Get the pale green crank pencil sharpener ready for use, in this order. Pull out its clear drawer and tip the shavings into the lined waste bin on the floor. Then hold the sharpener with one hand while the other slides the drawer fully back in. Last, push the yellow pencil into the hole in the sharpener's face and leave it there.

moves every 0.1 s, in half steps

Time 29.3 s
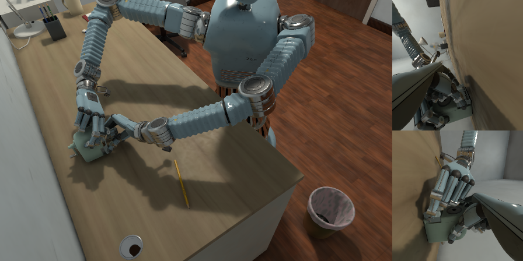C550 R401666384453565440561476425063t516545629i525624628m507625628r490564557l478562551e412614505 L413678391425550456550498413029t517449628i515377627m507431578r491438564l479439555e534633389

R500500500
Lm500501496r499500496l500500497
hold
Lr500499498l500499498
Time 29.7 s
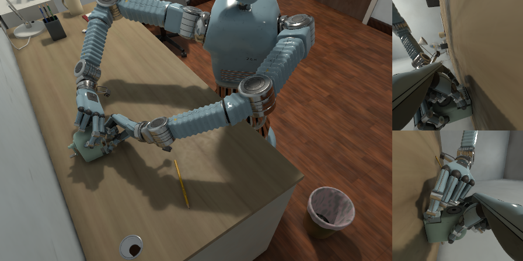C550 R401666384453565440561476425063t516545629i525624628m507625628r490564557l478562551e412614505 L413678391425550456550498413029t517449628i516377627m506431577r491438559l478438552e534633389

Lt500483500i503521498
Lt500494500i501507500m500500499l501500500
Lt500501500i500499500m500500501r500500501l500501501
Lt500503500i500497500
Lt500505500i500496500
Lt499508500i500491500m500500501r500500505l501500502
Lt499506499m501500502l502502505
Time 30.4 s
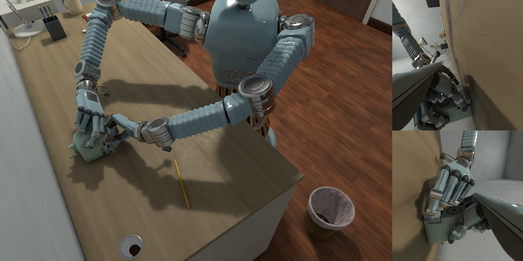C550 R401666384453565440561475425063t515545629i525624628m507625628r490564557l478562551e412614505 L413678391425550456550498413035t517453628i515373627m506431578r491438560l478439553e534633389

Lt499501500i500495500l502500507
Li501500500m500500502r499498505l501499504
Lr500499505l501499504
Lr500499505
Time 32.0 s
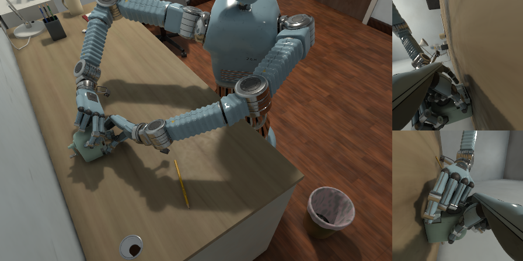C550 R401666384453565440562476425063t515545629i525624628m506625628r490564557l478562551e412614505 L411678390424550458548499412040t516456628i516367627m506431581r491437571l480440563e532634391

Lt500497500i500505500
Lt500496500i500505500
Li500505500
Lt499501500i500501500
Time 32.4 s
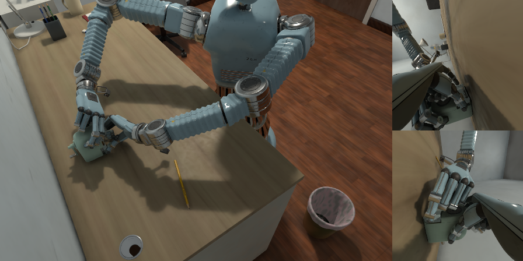C550 R401666384453565440562476425063t515545629i525624628m506625628r490564557l478562551e412614505 L411678390424550458548499412034t517452628i516373627m506430581r491437571l480440563e532634391

Lt500494500i501510500m501501498r500500498l500500498
Lt500486500i502520499m501501496r500501496l501500496
Lt500478500i502527497
Li502524497m500501496r499500496l501500496
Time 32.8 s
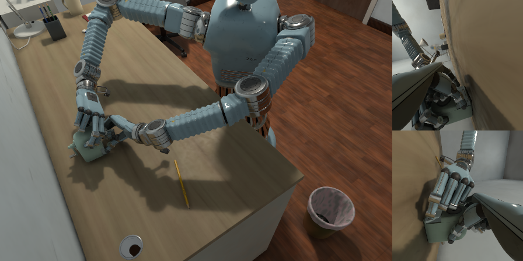C550 R401666384453565440562476425063t516545629i525624628m506624628r490564557l478562551e412614505 L411678390424550458548499412026t517448628i517382627m507430580r491437569l480439560e531634391

Lt500482498i502520496m500501496r499500496l501500497
Lt499490498m500501496r500500496l501500497
Lm500501496r500500496l500500497
Ri500482498 Lm501501496r500500496l500500497
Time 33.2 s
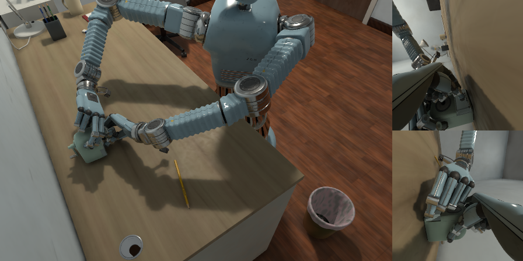C550 R401665383453564440561475425062t518546629i525625628m505625628r490564557l478562551e412615505 L411678392424550459547499412000t518427627i518395626m506429577r491438564l479439556e531634391

Li501510498m501501496r499500496l500500497
Ll500499497
Lm501501496r499499498
Li501511497m500500496r500498498l500499498
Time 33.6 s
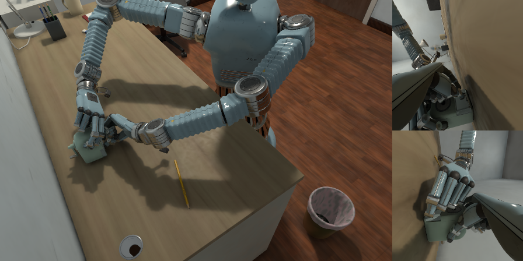C550 R401665383453564440561474425062t518546629i525625628m505625628r490564557l478562551e412615505 L411678392424550459547499412000t518425627i518395627m507429573r490438560l479439553e531634391

Rt496515499 Lm500500496
Lm500500496
Lm500501497r499498499
Lm500501497
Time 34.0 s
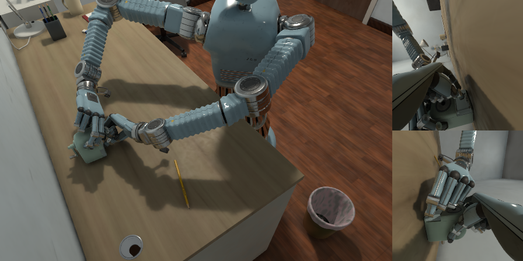C550 R401666383453564440561474425063t518545628i525625628m505625628r490564557l478562551e412615505 L411678392424550459547499412000t517426627i518395626m507430569r491436558l478438551e531634391

hold
Lm500501498
hold
hold
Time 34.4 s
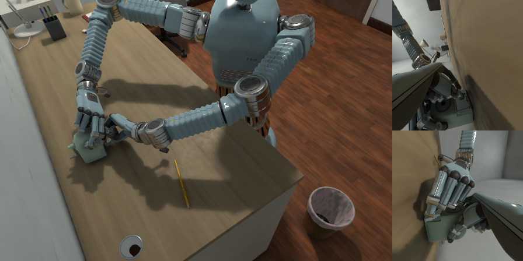C550 R401665383453564440561474425064t518545628i525625628m505625629r490564557l478562551e412615505 L411678392424550459547499412000t517426627i518395626m507430567r490435558l478438551e531634391

L507498490t499502501i501507499m500501500r500500501l501500500
L510498493t499509502i499492502m500502505r500500502l502501505
L512498494t499524502i498475502m500501510r500500507l502501510
Rt496515500m501483497 L511498496t499525501i498471500m500500507r500501508l501501506
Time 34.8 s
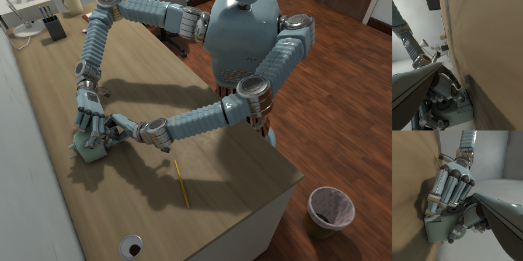C550 R401666383453564440561474425064t516545628i526625628m506625629r490564557l478562551e412615505 L412678392424550458547499412004t517431628i517389628m507431570r490435560l479439554e533634390

Lt500519500i499475498m500498508l500500503
Li500489498m500500506r500500503l501500502
Lt500504498i500498499m500500505r500500503l501500502
Lt500504498i500501500l501500502
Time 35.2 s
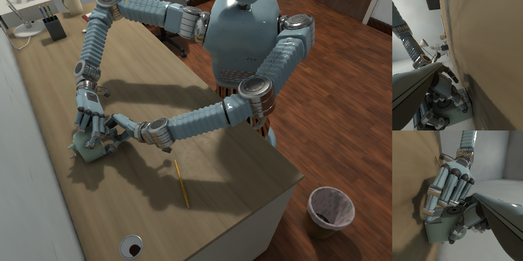C550 R401666384453565440562475425064t514545628i526624628m507625629r490564557l478562551e412615505 L413678391424550458548499412042t516455629i516362627m507431580r490436567l479439560e534633389

Lr500500503l501500502
hold
Lr500500502
Rt501516500i498483498 Lr500501502
hold
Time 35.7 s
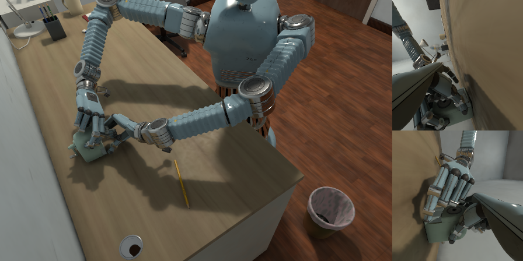C550 R401666384453565440562475425064t514545628i526624628m507625629r490564557l478562551e412615505 L413678391424550458548499412046t516459628i516363627m507431581r491436571l479440563e534633389

hold
hold
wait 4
R502494501500498500500 L505500504500498500500
R503488502500496500500 L508500506500494500500
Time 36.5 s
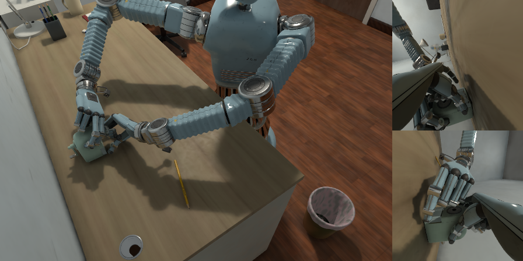C550 R401666384453565440562475425064t515544628i526624628m507625629r490564557l478562551e412614505 L413678391424550458548499412046t516459628i516363627m507431581r491437572l479440563e534633389

R509488504500490500500e501492498 L510498507500492500500
R517492508502482501500e500498497 L511498508500492500500
R517496508502478501500e498502493 L511500508500492500500
R515500506500480500500t501516501e498502493 L510500507500492500500
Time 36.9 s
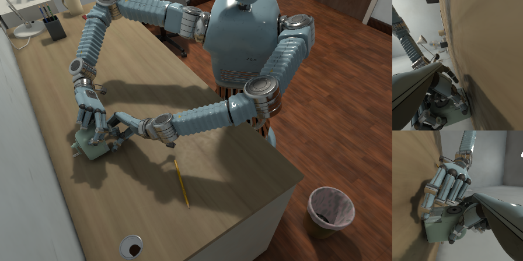C550 R404664385460565435570476433064t515544628i526624628m507625629r490564557l478562551e412614504 L415678393427550453554499416046t516459628i516363627m507431581r491437572l479440563e538631387

R511504506500486500500e498504493 L506498505
R506508505500494500500e498506496
R504506501e499508502 L500500503500500500500
Re499508502 L502498501
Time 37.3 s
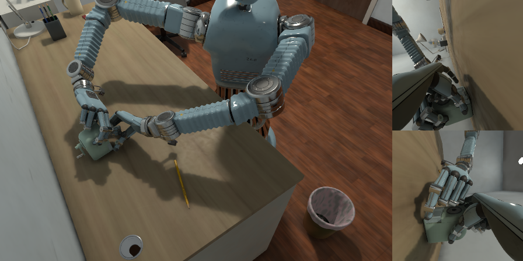C550 R406666386465565432574476438063t515545629i526624628m507625629r490564557l478562551e412615503 L416678393428550451555499417046t516459628i516363627m507431581r491437572l479440563e539631386

L502500501
hold
Rt501517500m499484497
hold
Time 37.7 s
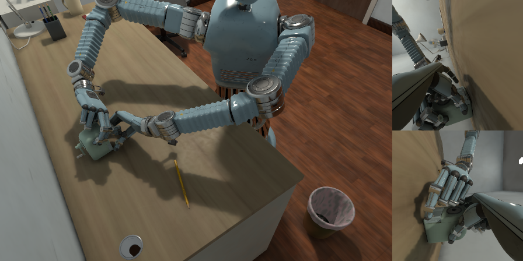C550 R406666386465565433574476438063t515545629i526624628m507625629r490564557l478562551e412615503 L416678394428550451555499417046t516459628i516363627m507431581r491437572l479440563e539631386

L500498500
L492498494
L486498489
L482498487
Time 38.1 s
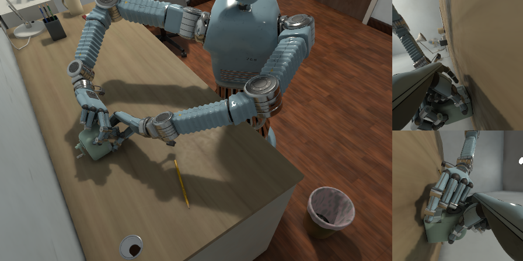C550 R406666386465565433574476438063t515544629i525624628m506624628r490564557l478562551e412615503 L414678392428550451555499417046t516459628i516363627m507431581r491437572l479440563e537631387

L482498487
L489498492
R500500500500498500500
L500500497500500500500
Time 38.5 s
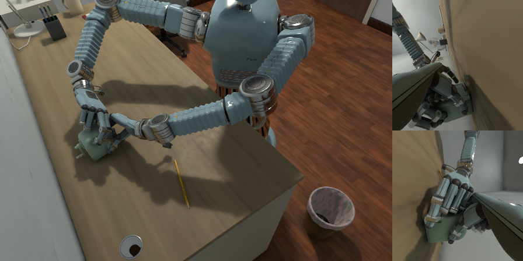C550 R405666385465565433574476438063t515544629i525624628m506624629r490564557l478562551e412615503 L412678391428550451555499417046t516459628i516363627m507431581r491437571l479440563e535632389

hold
hold
hold
hold
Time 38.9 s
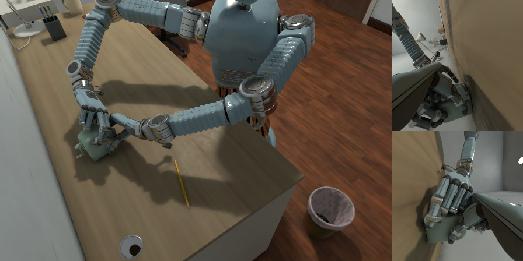C550 R405666385465565432575476438063t515544629i525624628m506624628r490564557l478562551e412615503 L412678391428549451555498417046t516459628i516363627m507431581r491437571l479440563e535632389

Li500502500
Lt500496500i500506500
hold
Lt500496500i500506500
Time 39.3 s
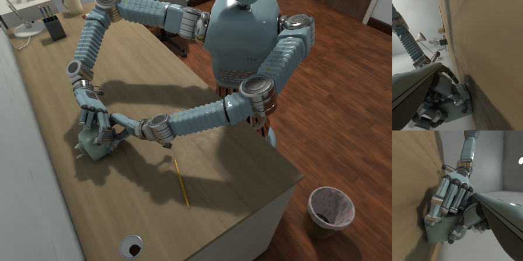C550 R405666385465565432575476438063t515544629i525624628m506624628r490564557l478562551e412615503 L412678391428549451555498417041t516457628i516368627m507431581r491437571l479440563e535632389

Lt500496500i500506500
Lt499500500i500506500
Lt499500500i500501500
Lt500492501i501511501m500501497r500500498l501500498
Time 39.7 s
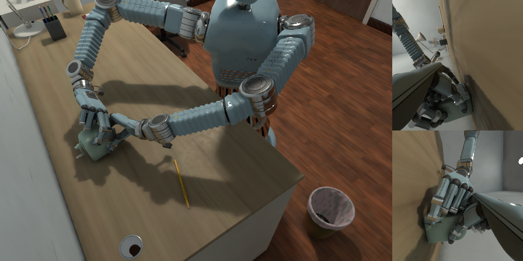C550 R405666386465565432575476438063t515544629i525624628m506624628r490564557l478562551e412615503 L412678391428549451555498417038t516456628i516372627m507431582r491437571l479440563e535632389

Lt500482501i502521500m500501496r500500496l501500496
Lt500478500i502527498m500501496
Li502526497m500501496r500500496l501500496
Lt500479499i503528497m500501496r500500496l501500497
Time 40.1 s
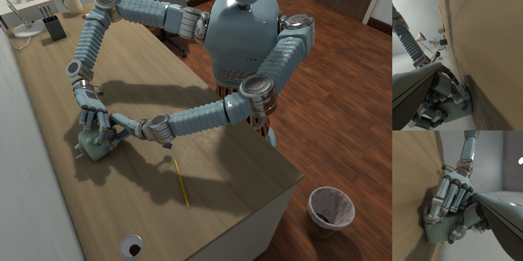C550 R405666385465565432575476438063t515544629i525624628m506624628r490564557l478562551e412615503 L412678391428549452555498417032t516451629i516374627m507431579r491437567l480439559e535632389

Ll501500497
Rt502517500 Lt500480499m501501496r499500496l500500497
hold
Li502529496m501501496r499500496l500500497
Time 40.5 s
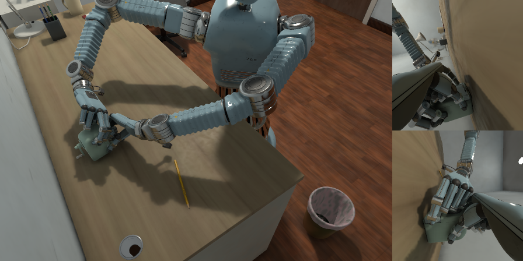C550 R405666386465565432575476438063t516544628i525624628m506624628r490564557l478562551e412615503 L412678391428549451555498417031t517450629i517374628m507431576r491438563l479439555e535632389

R504500501
Lm500501496r500499497l500499497
hold
hold
L504498501m500501496r499498499
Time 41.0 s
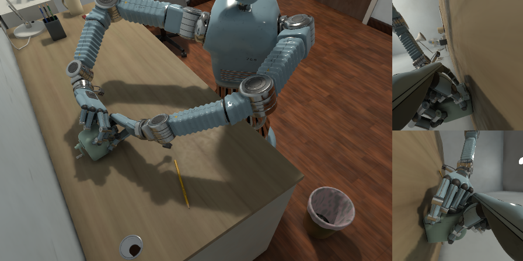C550 R405666385465565432575476438064t516544628i525624628m506624628r490564557l478562551e412615503 L412678391428550452555498416031t516450629i516374627m507431574r491437559l478438552e534632389

L509498504
L511498508
L514498511m501500496r500499499l501499499
L516498512
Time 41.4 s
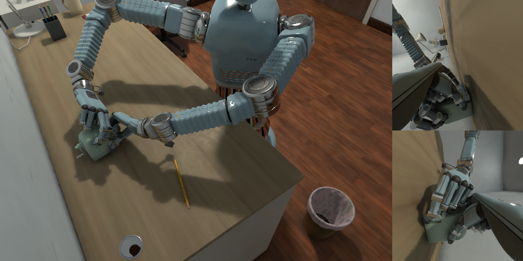C550 R406666386465565432575476438064t516544628i525624628m506624628r490564557l478562551e412615503 L414678392428550451555498417031t516450629i516374627m507431571r490436558l478438551e537631387

L516498512
L513498510m500500496
L510500507
L506500505
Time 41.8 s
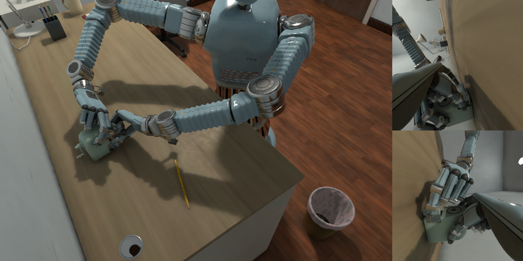C550 R406666386465565432575476438064t516544628i525624628m506624628r490564557l478562551e412615503 L417678394428550451555498417031t516450629i516374627m507430568r491436558l479437551e539630386

hold
hold
hold
Lt500490500i501515500
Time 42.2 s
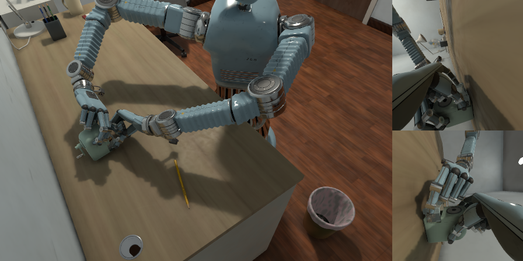C550 R406666386465565432575476438064t516544628i525624628m506624628r490564557l478562551e412615503 L417678395428550452555498417031t516450629i516374628m507430567r491436558l479437551e540630385

Lt501500500i500500501m500501500
Lt500502500i500498500m500501500
Lt500504500i500497500m500500499
Lt499509499i500490499m500500503r500500502l500500502
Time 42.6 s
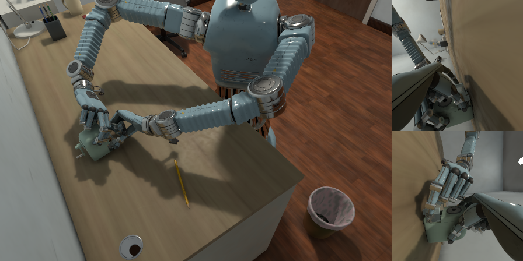C550 R406666386465565432575476438064t516544628i525624628m506624628r490564557l478562551e412615503 L417678395428550452555498417035t516453629i516371628m507431567r491436558l479437551e540630386

Lt500511498i501489499m500501506r500504505l501502507
Lt500507499i501493500m500501510r500501508l501501505
Lt500501500m500499508r500500505l501501507
Lt500498500i500501500m500500503r500500504l500499504
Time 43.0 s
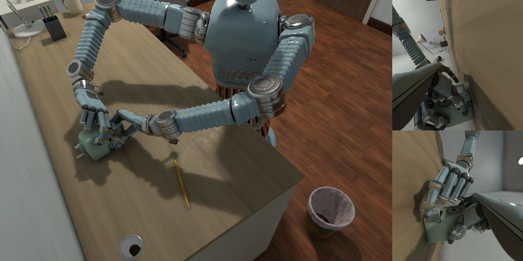C550 R406666386465565432575476438064t516544628i525624628m506624628r490564557l478562551e412615503 L417678395428550452555498417048t516461628i516361628m507431577r491437565l479439558e540630386

Lm500499503r500500503l500500502
Lm500500504l501500502
Lr500500503
L500500497506502499500
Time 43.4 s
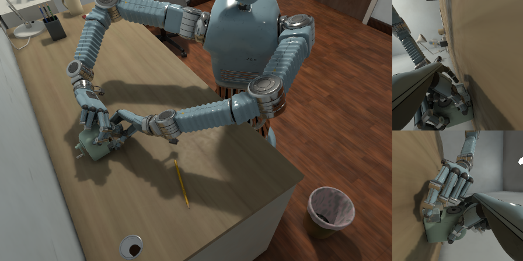C550 R406666386465565432575476438064t516544628i525624628m506624628r490564557l478562551e412615503 L417678395428550452555499416047t516460627i516362627m507431580r491438568l479439561e540630386

Rt500517500 L496500492515506496500m500500501r499500503l501500501
L494502488523508493500m500500501l501501501
L494504488526508492500r499499502
L496502492519506494500r500499501l501501501
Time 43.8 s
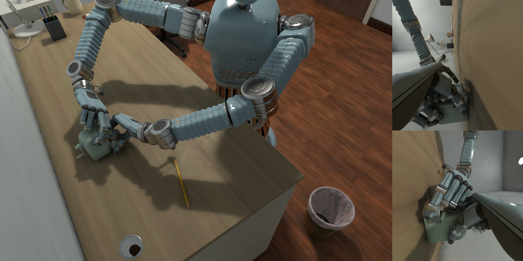C550 R406666386465565432575476438064t516544628i525624628m506624628r490564557l478562551e412615503 L416679393428560465550510414047t516460627i516362627m507431581r490438571l479439562e536633388

L498500496r500499501
hold
L501498498500500500500l501500500
hold
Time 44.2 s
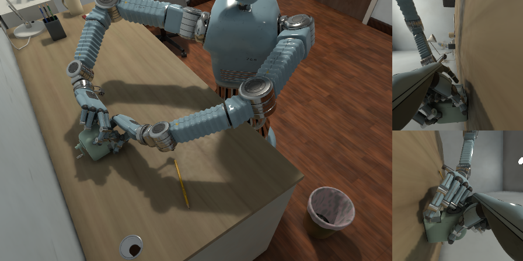C550 R406666386465565432575475438064t516544628i525624628m506624628r490564557l478562551e412615503 L415679393428561467550512414047t516460627i516362627m507431581r491437572l479440563e534634389

hold
L500500500t500495500i500505500
hold
Lt500495500i500505500
Lt500495500i500505500
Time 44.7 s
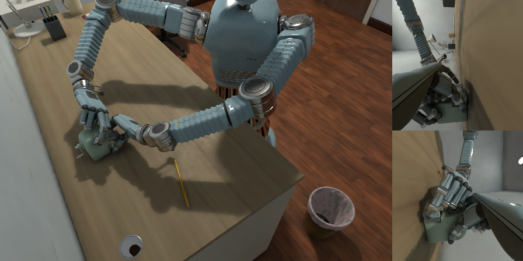C550 R406666386465565432575476438064t516544628i525624628m506624628r490564557l478562551e412615503 L415679393428561467550511414039t517455628i516367627m507431581r491437572l480439563e534634389

Lt499495500i500505500
Lt499495500i500505500
Lt499501500i500505500
Li500505500
